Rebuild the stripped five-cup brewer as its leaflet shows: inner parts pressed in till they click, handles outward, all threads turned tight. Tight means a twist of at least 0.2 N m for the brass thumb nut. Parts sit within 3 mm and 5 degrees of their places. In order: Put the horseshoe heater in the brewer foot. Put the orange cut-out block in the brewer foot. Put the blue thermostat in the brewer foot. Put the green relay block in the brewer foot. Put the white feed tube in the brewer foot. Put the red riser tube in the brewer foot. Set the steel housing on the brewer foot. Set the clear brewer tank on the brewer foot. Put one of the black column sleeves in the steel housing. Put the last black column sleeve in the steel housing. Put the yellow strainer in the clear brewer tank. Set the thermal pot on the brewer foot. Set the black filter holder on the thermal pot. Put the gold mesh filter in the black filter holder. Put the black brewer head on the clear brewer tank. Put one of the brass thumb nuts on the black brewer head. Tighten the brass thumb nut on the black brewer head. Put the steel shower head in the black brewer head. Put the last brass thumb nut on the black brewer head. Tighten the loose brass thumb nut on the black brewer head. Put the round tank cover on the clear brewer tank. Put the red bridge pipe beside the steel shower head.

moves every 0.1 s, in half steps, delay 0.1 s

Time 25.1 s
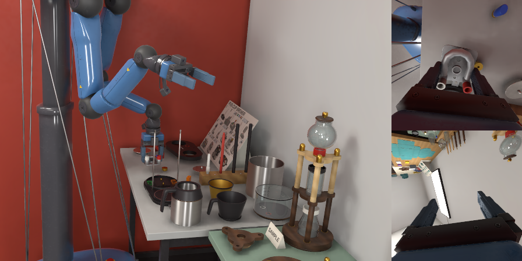C516 R512561587580521444558500582094e415601656 L465684745500600500595500532071e395597778

L539498400500504500500
L538500402500506500500
L536500404497506500500
L537500409497504500500
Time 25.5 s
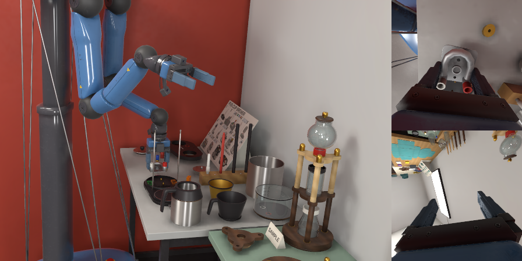C516 R512561587580521444558500582094e415601656 L473684723500600501596500529071e412601773

L531502423500504500500
L523504442
L513506464
L505506484498502499500
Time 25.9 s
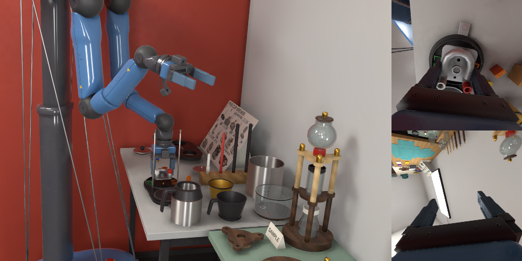C516 R512562587580521444558500582094e415601656 L478685709500600501596500527071e424601762

L501502496
hold
hold
hold
